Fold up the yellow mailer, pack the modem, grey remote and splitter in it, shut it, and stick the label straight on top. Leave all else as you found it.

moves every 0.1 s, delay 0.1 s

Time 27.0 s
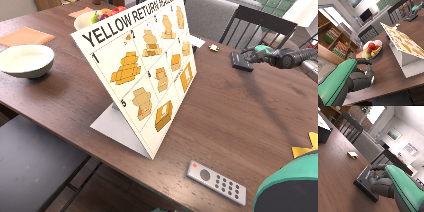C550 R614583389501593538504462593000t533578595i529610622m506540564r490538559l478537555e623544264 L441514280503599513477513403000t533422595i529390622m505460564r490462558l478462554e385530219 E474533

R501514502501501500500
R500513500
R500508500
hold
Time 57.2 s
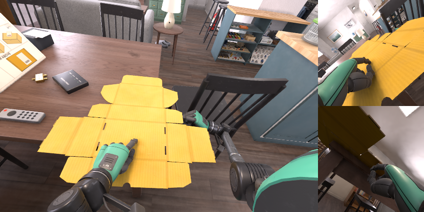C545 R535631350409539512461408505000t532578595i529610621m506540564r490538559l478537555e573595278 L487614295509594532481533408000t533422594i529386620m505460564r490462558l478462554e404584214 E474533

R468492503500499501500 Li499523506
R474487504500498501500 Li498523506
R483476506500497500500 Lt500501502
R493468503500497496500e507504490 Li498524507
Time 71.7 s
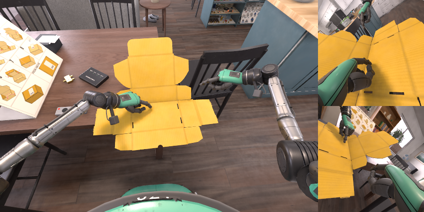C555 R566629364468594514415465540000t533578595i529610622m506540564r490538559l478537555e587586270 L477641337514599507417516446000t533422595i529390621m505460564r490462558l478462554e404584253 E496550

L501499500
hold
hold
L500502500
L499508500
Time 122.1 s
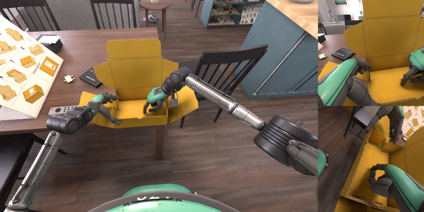C555 R500638339513599498402514512000t533578595i529610621m506540564r490538558l478537555e577582282 L457625332554581522525510404096t516518620i523397625m503396625r488402622l472402605e418597216 E496550

hold
R507508499 Li498499500
R506499501 L501503503498500499500
R505489501
R504480501i499489502
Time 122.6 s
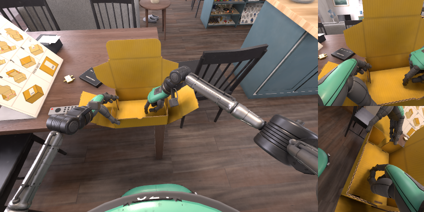C555 R501637339516599497402516511000t533578595i527598625m506540564r490538558l478537555e577581282 L457625332554581522525510404096t515518620i523398626m503396625r488402622l472402605e418597216 E496550

R504466500i502513498 L500501500
R508457499i502516496
R513453499i502517496 L500501500
R518455500500500500500i501510497
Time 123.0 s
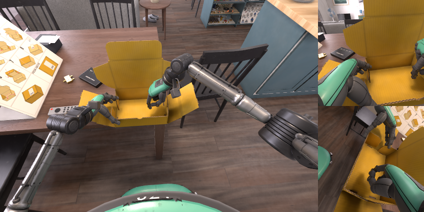C555 R503623338520598497403520511000t533578595i528599625m506540564r490538558l478537555e579577284 L457625331554581522525509404096t515517620i523398626m503396625r488402622l472402605e418597215 E496550

R526464496501502504500 L500502501
R534475489502504509500i500502499
R539489482503505512500 L501502500
R539500478503506514500
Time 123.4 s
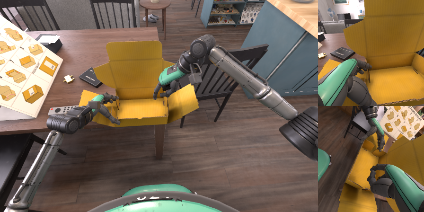C555 R512608337516599499402516513000t533578595i529609622m506540564r490538558l478537555e592574280 L457625331554581522525509404096t515517620i523399626m503396625r488402622l472402605e418597215 E496550

R539507477503507516500
R538508477504507516500 L500502500
R537507477504507515500
R536507478504507515500
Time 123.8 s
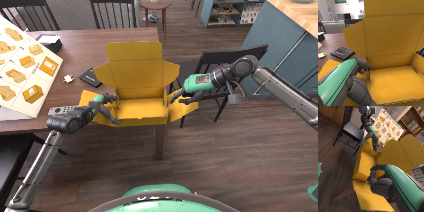C555 R530608327491599505404490524000t533578595i529610621m506540564r490538558l478537555e612570258 L457625331554581522525509404096t515517620i523399626m503396625r488402622l472402605e417597215 E496550

R530506481503506513500e529458463
R524505485503505511500e521460474 L500503501
R521505488502504509500e513472478
R520506487502504510500e504494472
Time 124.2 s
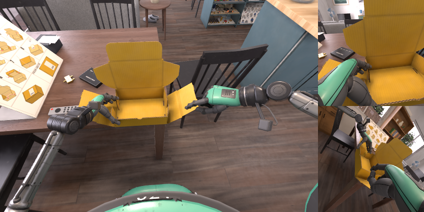C555 R543610319472595512410470532000t533578595i529610621m506540564r490538558l478537555e625554241 L457626332554581522525509404096t515517620i523398626m503396625r488402622l472402605e417597216 E496550

R522505486503505511500e495515458
R525506484503505511500e488526451
R518504489502504507500 L500502500
R507503496
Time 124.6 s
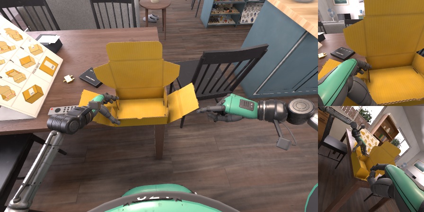C555 R551611314460590518418457536000t533578595i529610621m506540564r490538558l478537555e624557224 L457626331554581522525509404096t515517620i523399626m503396625r488402622l472402605e418597215 E496550

hold
L500502501
L500503500
hold
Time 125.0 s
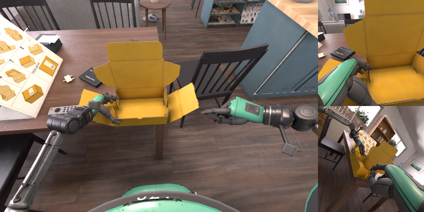C555 R554612312457588520420453538000t533578595i529610621m506540564r490538558l478537555e623559221 L457625331554581522525509404096t515517620i523399626m503396625r488402622l472402605e418597215 E496550

R501500500 L500502500
R501500499
L500502501
hold
